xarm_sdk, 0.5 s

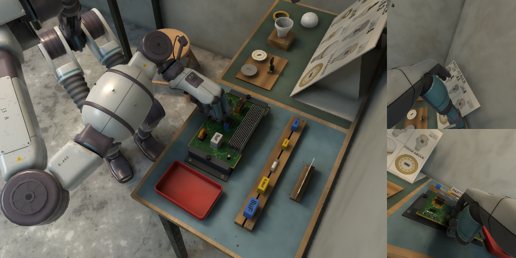R 539 152 39, 27 10 -96, 92 25 29, 0, tips 24 48 132, 27 70 135, 8 54 88. L 560 393 370, 71 28 -65, 37 -93 0, 119, tips 21 13 152, 30 -130 154, 6 -130 154. Base. Camera 973 -188 784, -49 29 -82, 59 80 -6
right.set_servo_cartesian([538.6, 151.8, 38.8, 163.2, -1.6, 105.5])
right.set_gripper_position(0)
right.move_thumb(24.4, 48.1, 131.8)
right.move_index(27.2, 70.3, 135.0)
right.move_middle(8.4, 54.2, 87.5)
left.set_servo_cartesian([560.3, 393.4, 370.0, -179.9, -49.4, 21.4])
left.set_gripper_position(850)
left.move_thumb(21.4, 13.5, 151.9)
left.move_index(29.9, -129.6, 153.6)
left.move_middle(5.8, -130.1, 154.5)
base.move(0.0, 0.0, 0.0)

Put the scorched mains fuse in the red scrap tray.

right.set_servo_cartesian([538.2, 150.9, 62.1, 163.1, -1.7, 105.6])
right.move_thumb(26.3, 59.9, 125.4)
right.move_index(29.9, 57.0, 127.5)
right.move_middle(8.4, 54.2, 79.8)
left.set_servo_cartesian([560.0, 393.3, 370.2, -179.9, -49.4, 21.4])
